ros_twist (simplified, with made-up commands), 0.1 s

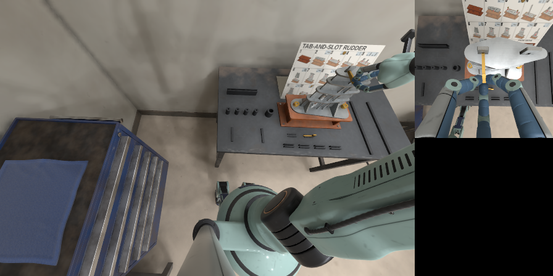R 439 -321 1108, 50 1 -87, -42 -87 -25, 3, tips 0 -10 146, 9 5 147, -7 3 146. Base. Camera 29 213 1500, 37 2 -93, 5 -100 0

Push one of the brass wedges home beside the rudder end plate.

twist: {linear: {x: 0.015, y: 0.000, z: -0.002}, angular: {x: 0.00, y: 0.00, z: 0.00}}
gripper: {position: 0.000}
thumb: {thumb_x: 0.000, thumb_y: 0.000, thumb_z: 0.000}
index: {index_x: 0.000, index_y: 0.000, index_z: 0.000}
middle: {middle_x: 0.000, middle_y: 0.000, middle_z: 0.000}
cmd_vel: {linear: {x: 0.000, y: 0.000}, angular: {z: 0.00}}
